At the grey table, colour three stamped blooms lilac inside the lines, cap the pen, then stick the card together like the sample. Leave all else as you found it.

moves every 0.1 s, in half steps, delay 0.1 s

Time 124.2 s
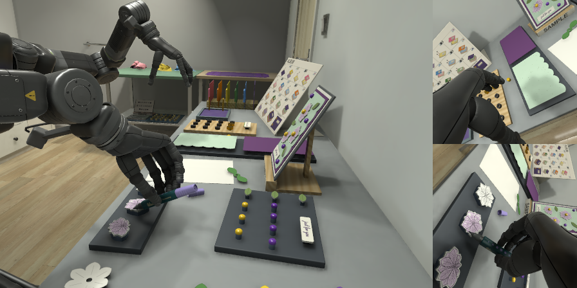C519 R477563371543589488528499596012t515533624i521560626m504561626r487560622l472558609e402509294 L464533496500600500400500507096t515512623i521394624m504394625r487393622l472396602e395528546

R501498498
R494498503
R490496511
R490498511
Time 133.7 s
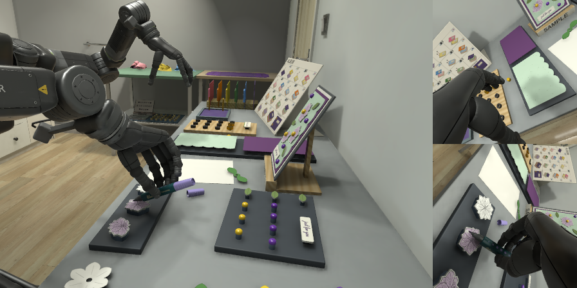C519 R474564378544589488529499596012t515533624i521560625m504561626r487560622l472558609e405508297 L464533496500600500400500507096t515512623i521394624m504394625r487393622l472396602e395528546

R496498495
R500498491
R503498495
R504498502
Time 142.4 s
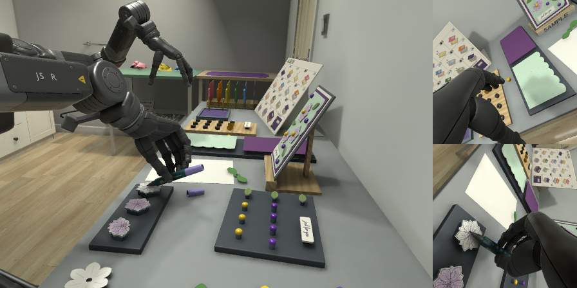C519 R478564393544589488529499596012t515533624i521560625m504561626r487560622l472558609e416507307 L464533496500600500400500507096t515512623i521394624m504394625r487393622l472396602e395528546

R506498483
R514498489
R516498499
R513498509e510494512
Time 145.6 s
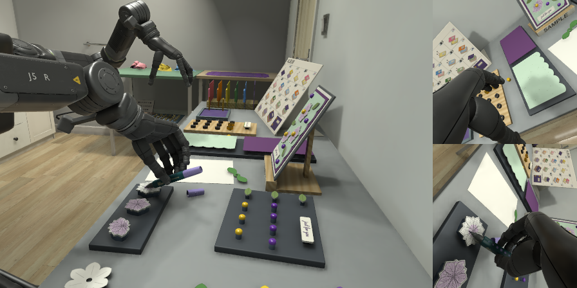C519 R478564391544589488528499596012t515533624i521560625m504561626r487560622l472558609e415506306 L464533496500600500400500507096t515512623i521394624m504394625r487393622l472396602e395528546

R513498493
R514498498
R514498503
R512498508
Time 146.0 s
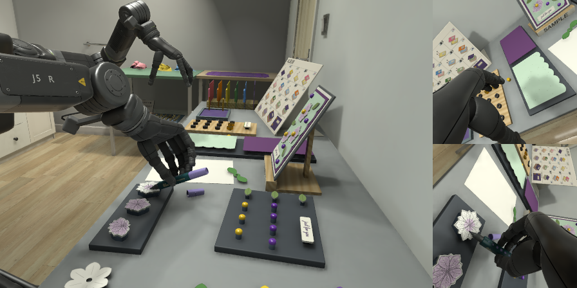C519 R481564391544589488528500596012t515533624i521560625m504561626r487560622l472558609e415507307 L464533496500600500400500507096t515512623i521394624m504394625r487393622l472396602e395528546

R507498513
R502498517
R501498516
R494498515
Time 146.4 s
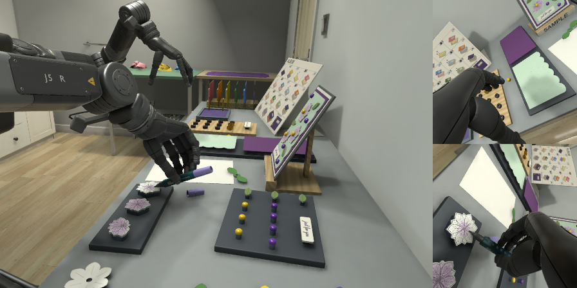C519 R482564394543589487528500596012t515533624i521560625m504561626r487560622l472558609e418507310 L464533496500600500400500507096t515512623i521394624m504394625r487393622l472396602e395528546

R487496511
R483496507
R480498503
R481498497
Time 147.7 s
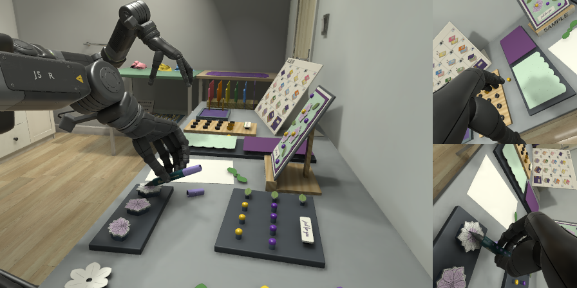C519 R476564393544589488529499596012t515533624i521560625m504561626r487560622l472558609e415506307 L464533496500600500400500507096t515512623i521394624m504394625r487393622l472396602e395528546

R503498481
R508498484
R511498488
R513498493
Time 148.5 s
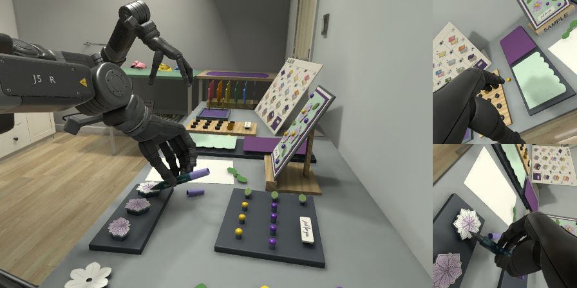C519 R482564391543589487528500596012t515533624i521560625m504561626r487560622l472558609e416507307 L464533496500600500400500507096t515512623i521394624m504394625r487393622l472396602e395528546

R505498512
R501498516
R498498517
R497496514
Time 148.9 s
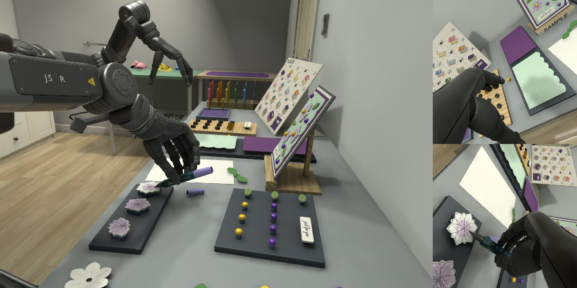C519 R482564394543589487528500596012t515533624i521560625m504561626r487560622l472558609e418507310 L464533496500600500400500507096t515512623i521394624m504394625r487393622l472396602e395528546

R492496512
R486496509
R483498507e501496503
R482498504e498494499
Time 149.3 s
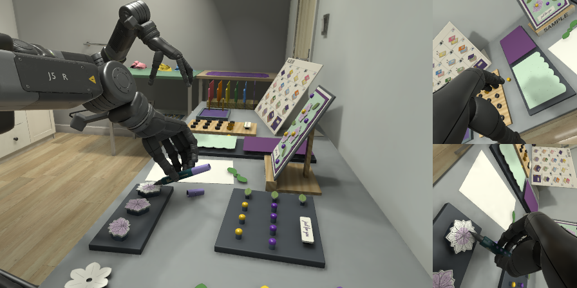C519 R480564396544589487528500596012t515533624i521560625m504561626r487560622l472558609e418506311 L464533496500600500400500507096t515512623i521394624m504394625r487393622l472396602e395528546

R482498500e496494495
R481498493
R483498489
R487498486
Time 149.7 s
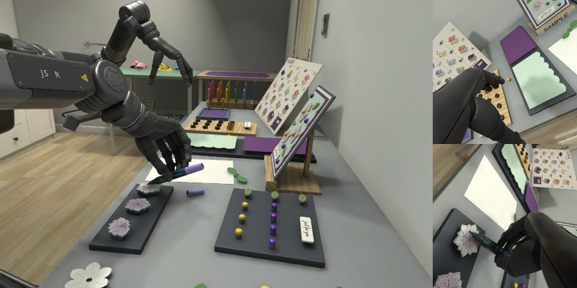C519 R477564395544589488528499596012t515533624i521560625m504561626r487560622l472558609e417506309 L464533496500600500400500507096t515512623i521394624m504394625r487393622l472396602e395528546

R490498484
R496498482
R498498481
R500498482
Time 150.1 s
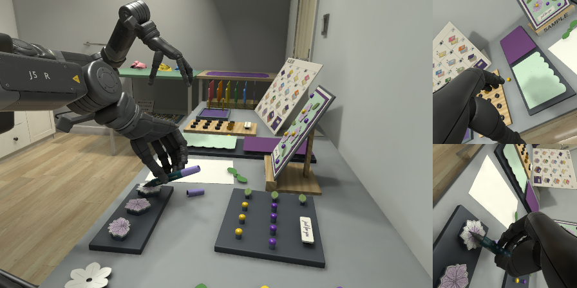C519 R476564392544589488529499596012t515533624i521560625m504561626r487560622l472558609e415506307 L464533496500600500400500507096t515512623i521394624m504394625r487393622l472396602e395528546

R504498484
R509498487
R512498490
R512498490
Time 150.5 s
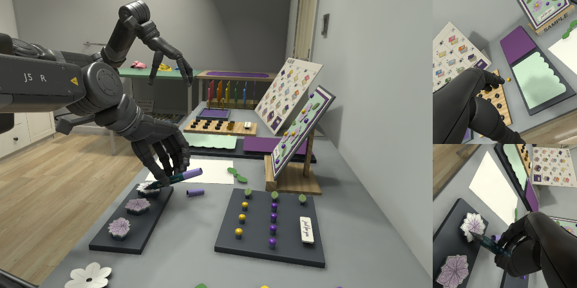C519 R478564390544589488529499596012t515533624i521560625m504561626r487560622l472558609e414506306 L464533496500600500400500507096t515512623i521394624m504394625r487393622l472396602e395528546

R513498497
R514498503
R515498506
R513498505
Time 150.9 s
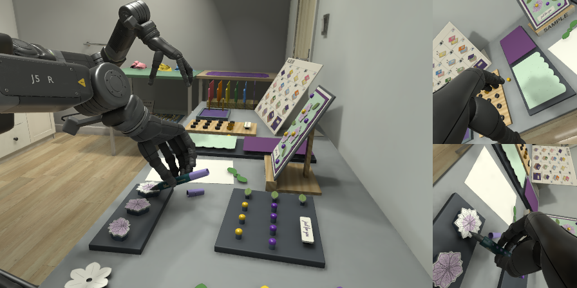C519 R481564390544589488528500596012t515533624i521560625m504561626r487560622l472558609e415506307 L464533496500600500400500507096t515512623i521394624m504394625r487393622l472396602e395528546

R508498506
R503498513
R499498515
R499498515
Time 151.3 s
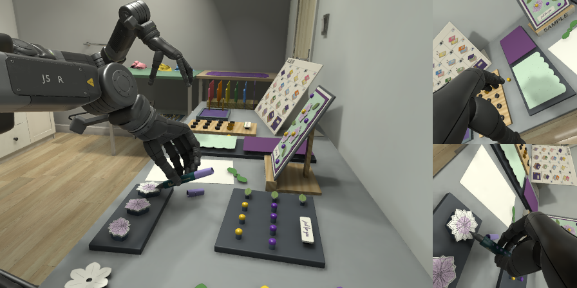C519 R483564393544589488528500596012t515533624i521560625m504561626r487560622l472558609e417507309 L464533496500600500400500507096t515512623i521394624m504394625r487393622l472396602e395528546

R500498513
R498496512
R493496510
R486498509
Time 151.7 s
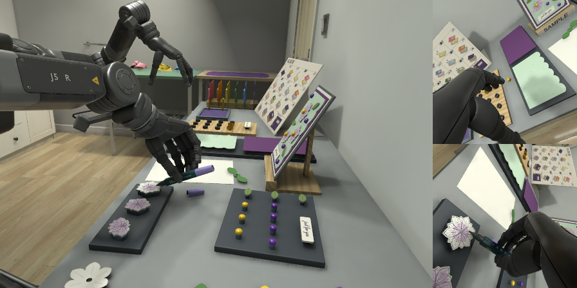C519 R482564395543589487529500596012t515533624i521560625m504561626r487560622l472558609e418507311 L464533496500600500400500507096t515512623i521394624m504394625r487393622l472396602e395528546

R484498510e501494503
R482498509e501492503
R485496503
R485500494
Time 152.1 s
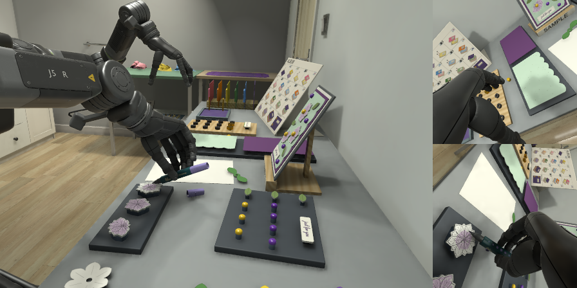C519 R479564397544589488528500596012t515533624i521560625m504561626r487559622l472558609e418506311 L464533496500600500400500507096t515512623i521394624m504394625r487393622l472396602e395528546

R485498490
R482498491
R486498493
R488498492
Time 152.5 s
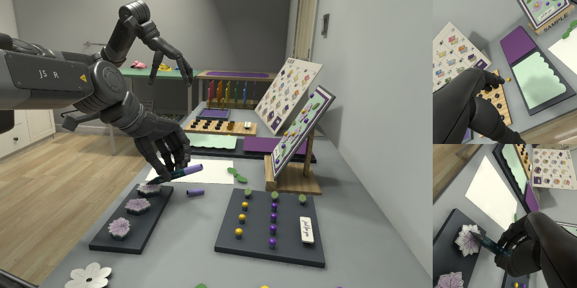C519 R477564396544589488529499596012t515533624i521560625m504561626r487559622l472558609e417506309 L464533496500600500400500507096t515512623i521394624m504394625r487393622l472396602e395528546

R490498488
R493498483
R497498480
R498498481
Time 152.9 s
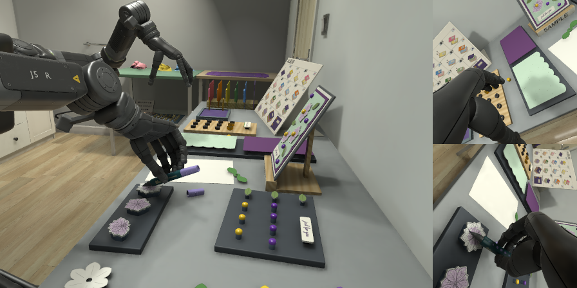C519 R476564393544589488528500596012t515533624i521560625m504561626r487559622l472558609e415506307 L464533496500600500400500507096t515512623i521394624m504394625r487393622l472396602e395528546

R500498487
R501498489
R506496489
R508496488
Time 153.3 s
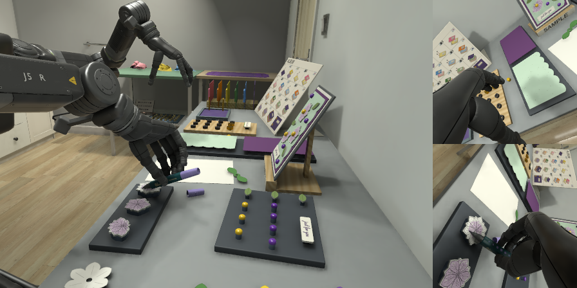C519 R476564391543589488528500596012t515533624i521560625m504561626r487559622l472558609e414506306 L464533496500600500400500507096t515512623i521394624m504394625r487393622l472396602e395528546

R506498492
hold
hold
hold
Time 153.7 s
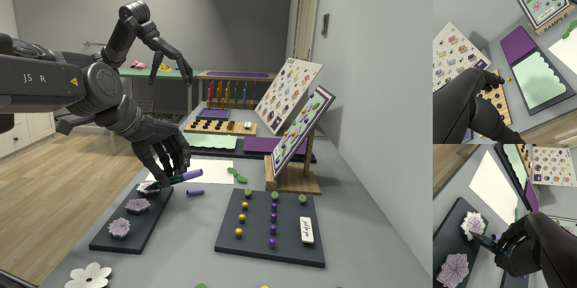C519 R477564390544589488529499596012t515533624i521560625m504561626r487559622l472558609e414506305 L464533496500600500400500507096t515512623i521394624m504394625r487393622l472396602e395528546

R503498495
R507498490
R510498494
R508498502
R511496506
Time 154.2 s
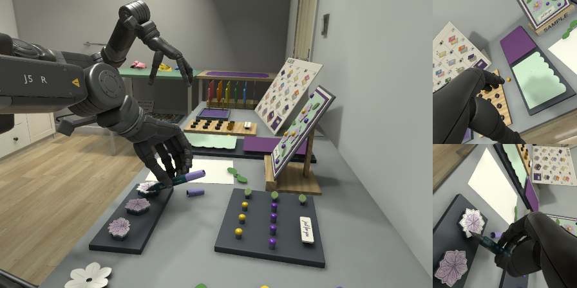C519 R479564389543589488529499596012t515533624i521560625m504561626r487559622l472558609e414506306 L464533496500600500400500507096t515512623i521394624m504394625r487393622l472396602e395528546

R512498502
R514498503
R514498503
R508498506
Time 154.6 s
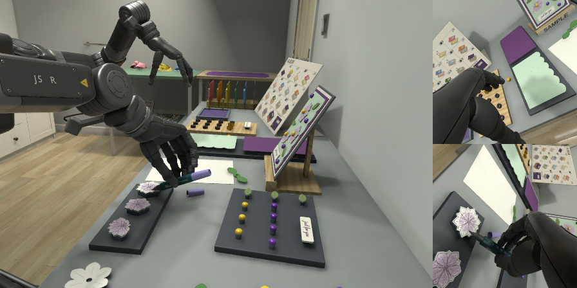C519 R483564390543589488528500596012t515533624i521560625m504561626r487559622l472558609e416506308 L464533496500600500400500507096t515512623i521394624m504394625r487393622l472396602e395528546

R500498509
R498498512
R500498513
R501498512e509492514
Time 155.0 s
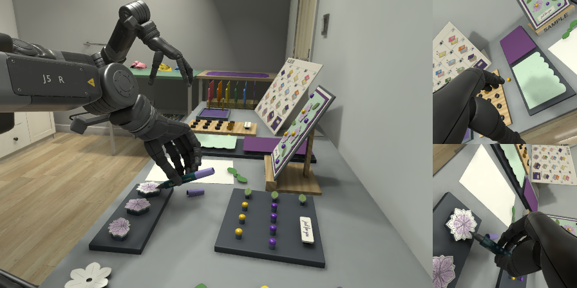C519 R483564392544589488528500596012t515533624i521560625m504561626r487559622l472558609e417507310 L464533496500600500400500507096t515512623i521394624m504394625r487393622l472396602e395528546

R500498513
R496496512
R494498508
R492498507
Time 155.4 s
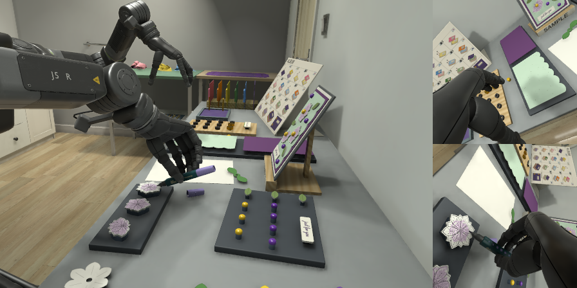C519 R483564395543589487529500596012t515533624i521560625m504561626r487559622l472558609e418505311 L464533496500600500400500507096t515512623i521394624m504394625r487393622l472396602e395528546

R489498508
R485498508
R484498505
R487498504
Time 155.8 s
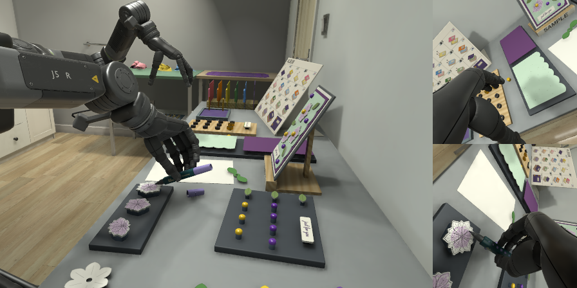C519 R481564397544589488528499596012t515533624i521560625m504561626r487559622l472558609e419505312 L464533496500600500400500507096t515512623i521394624m504394625r487393622l472396602e395528546

R489498503
R487498500
R485498494
R485498490
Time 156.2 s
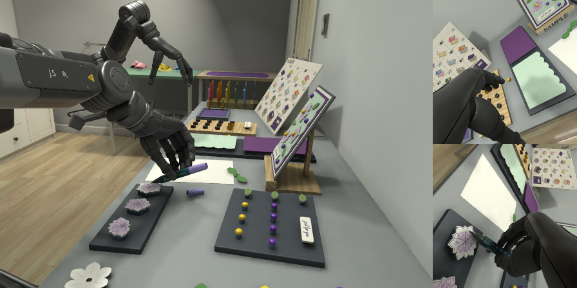C519 R478564397544589488528500596012t515533624i521560625m504561626r487559622l472558609e418506311 L464533496500600500400500507096t515512623i521394624m504394625r487393622l472396602e395528546

R485498490
R486498493
R485498494
R491498491
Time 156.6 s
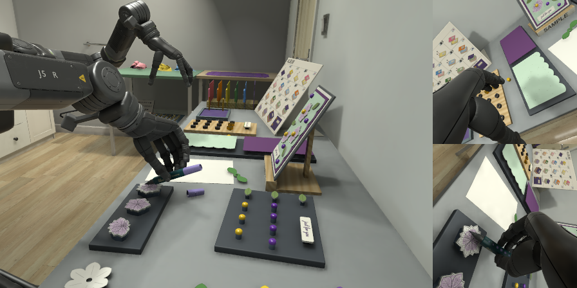C519 R476564396544589488528499596012t515533624i521560625m504561626r487559622l472558609e417506309 L464533496500600500400500507096t515512623i521394624m504394625r487393622l472396602e395528546

R498496486
R500498482
R498498483
R494498486
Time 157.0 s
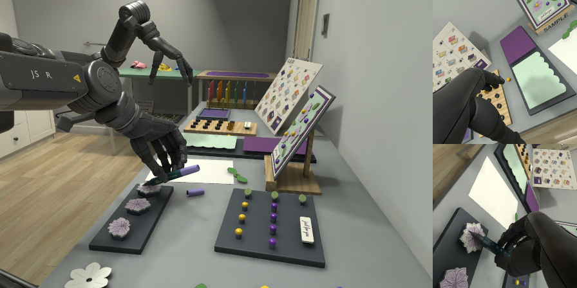C519 R476564393544589488528500596012t515533624i521560625m504561626r487559622l472558609e415506307 L464533496500600500400500507096t515512623i521394624m504394625r487393622l472396602e395528546

R494498486
R497498487
R501498489
R506498492
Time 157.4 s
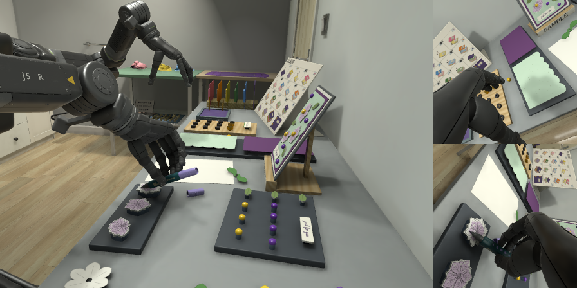C519 R475564391544589488528499596012t515533624i521560625m504561626r487559622l472558609e414506305 L464533496500600500400500507096t515512623i521394624m504394625r487393622l472396602e395528546

R509498491
R511498492
R509498491
R508498488
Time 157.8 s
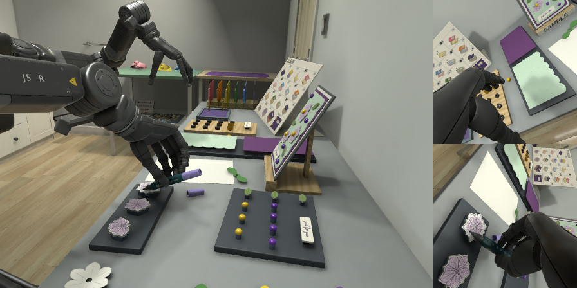C519 R478564390544589488528499596012t515533624i521560625m504561626r487559622l472558609e414506305 L464533496500600500400500507096t515512623i521394624m504394625r487393622l472396602e395528546

R507498486
R507498495
R506498505
R510498507e510494512
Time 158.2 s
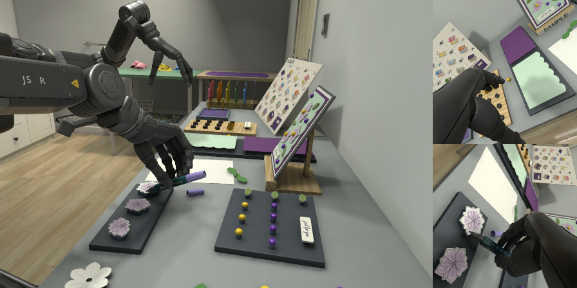C519 R480564389544589488528499596012t515533624i521560625m504561626r487559622l472558609e414506306 L464533496500600500400500507096t515512623i521394624m504394625r487393622l472396602e395528546

R512498502
R510496503
R509496505
R512498504
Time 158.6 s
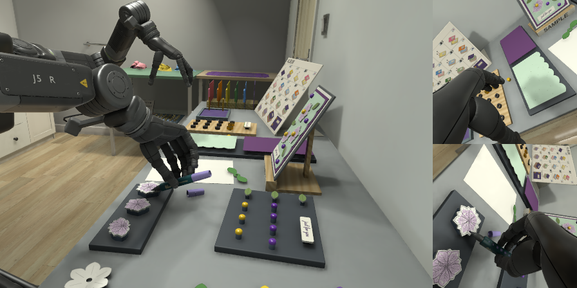C519 R482564390543589488529500596012t515533624i521560625m504561626r487559622l472558609e415506307 L464533496500600500400500507096t515512623i521394624m504394625r487393622l472396602e395528546

R512498502
R503498506
R494496511
R495498513
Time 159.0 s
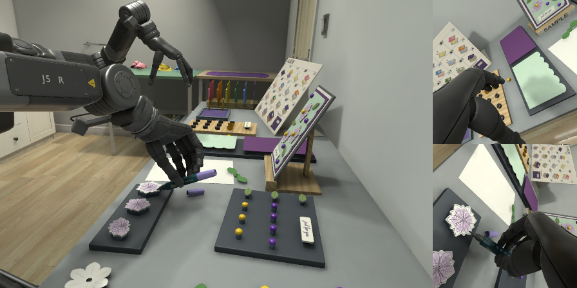C519 R484564391543589488528500596012t515533624i521560625m504561626r487559622l472558609e417506309 L464533496500600500400500507096t515512623i521394624m504394625r487393622l472396602e395528546

R501498512
R499498511
R496498512
R501498512
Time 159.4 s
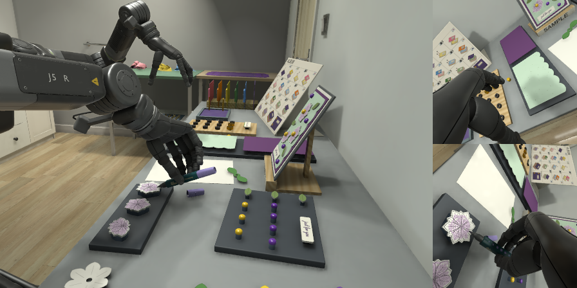C519 R484564394543589488529500596012t515533624i521560625m504561626r487559622l472558609e418506311 L464533496500600500400500507096t515512623i521394624m504394625r487393622l472396602e395528546

R503498511
R496498507
R487498503
R488498498
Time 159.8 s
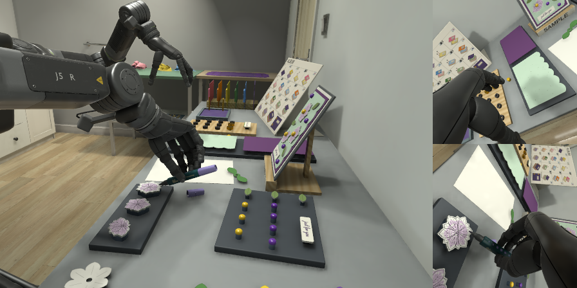C519 R483564396543589488528500596012t515533624i521560625m504561626r487559622l472558609e419506312 L464533496500600500400500507096t515512623i521394624m504394625r487393622l472396602e395528546

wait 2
R498498499
hold
R497498501
R493498505
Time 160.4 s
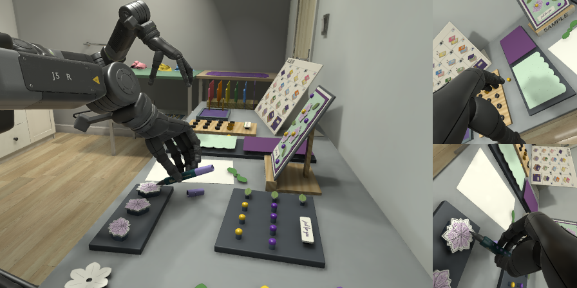C519 R483564396544589488529500596012t515533624i521560625m504561626r487559622l472558609e419506312 L464533496500600500400500507096t515512623i521394624m504394625r487393622l472396602e395528546

R489498508
R487498507
R488498505
R489498508
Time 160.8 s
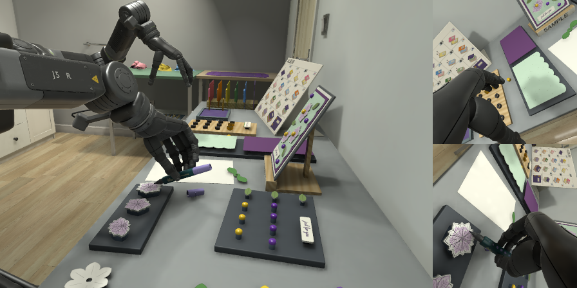C519 R481564397544589487528500596012t515533624i521560625m504561626r487559622l472558609e419506312 L464533496500600500400500507096t515512623i521394624m504394625r487393622l472396602e395528546

R490498506e503494506
R490498497
R488498489
R487498491
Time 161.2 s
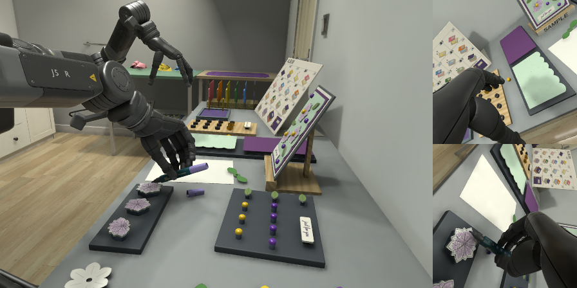C519 R479564398543589487528500596012t515533624i521560625m504561626r487559622l472558609e419505311 L464533496500600500400500507096t515512623i521394624m504394625r487393622l472396602e395528546

R485496494
R488496494
R487498491i499498499m499500500r500498499
R484498496
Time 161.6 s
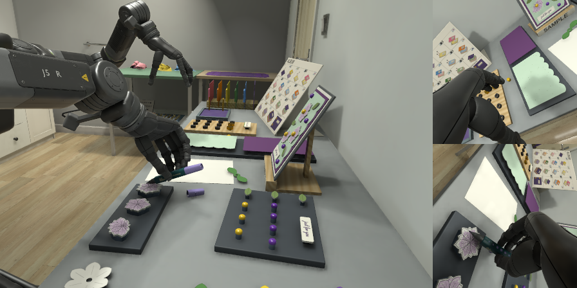C519 R477564397544589488528499596012t515533624i521560625m504561626r487559622l472558609e417505310 L464533496500600500400500507096t515512623i521394624m504394625r487393622l472396602e395528546

R487498495
R497498489t501504498m500499499r500501500
R501498485t501506498i500496499m501497499l500499500
R498498486t501507498
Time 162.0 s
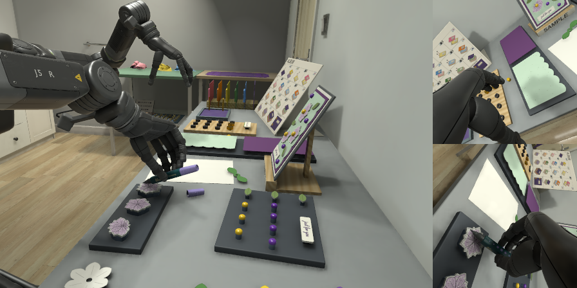C519 R475564395544589488528500596012t516534624i520561625m504561625r487559621l472558609e416506308 L464533496500600500400500507096t515512623i521394624m504394625r487393622l472396602e395528546

R496498487t501509498i500494499r500499500
R497498487t501511497i500493498
R497498487t501510497
R496498487t500508497i500494498
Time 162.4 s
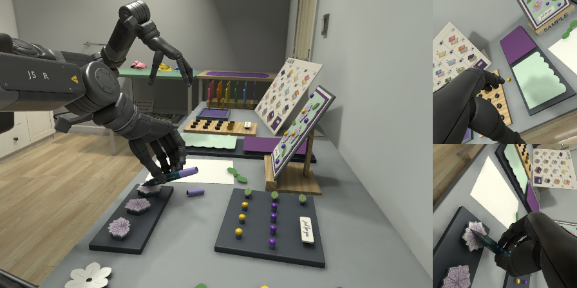C519 R475564393544589487528500596011t516535624i521560626m504560626r487559622l472557609e415506307 L464533496500600500400500507096t515512623i521394624m504394625r487393622l472396602e395528546

R494498486t500507498i500495498m500498499
R497496487t500506498
R502498492i500496499
R509498496t500507498m500499500
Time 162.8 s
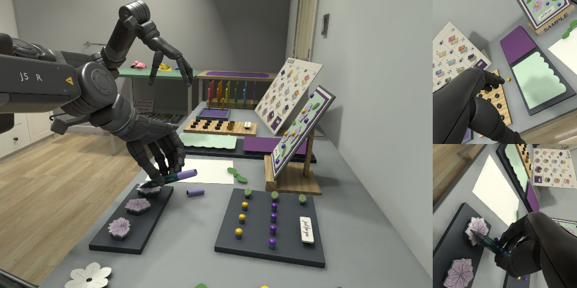C519 R475564391544589488528499596011t516534624i521560625m504560625r487559622l472557609e413506305 L464533496500600500400500507096t515512623i521394624m504394625r487393622l472396602e395528546

R510498494t500508498i499495499
R509498491
R506498489
R507498490t500507498
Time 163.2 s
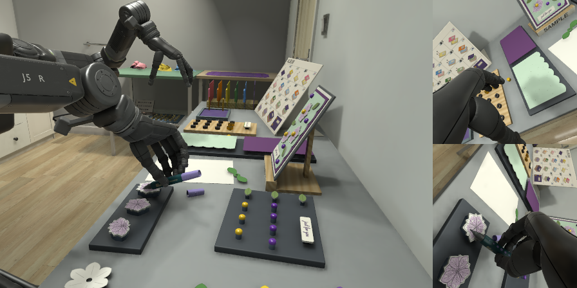C519 R477564389544589488528499596011t516535624i520561626m504561626r487559622l472557609e413506305 L464533496500600500400500507096t515512623i521394624m504394625r487393622l472396602e395528546

R507498490t500506498
R506498488t500505499i500495499
R506498492t500504499i500496499e498492499
R506498501
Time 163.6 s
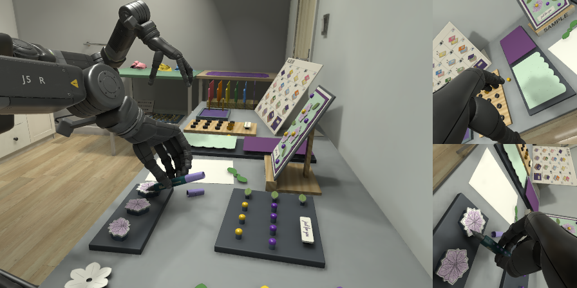C519 R479564388543589488528500596012t516534624i520561626m504561626r487559622l472557609e413506305 L464533496500600500400500507096t515512623i521394624m504394625r487393622l472396602e395528546

R507496508
R508498506
R509498505
R508498502t500504499i500497499
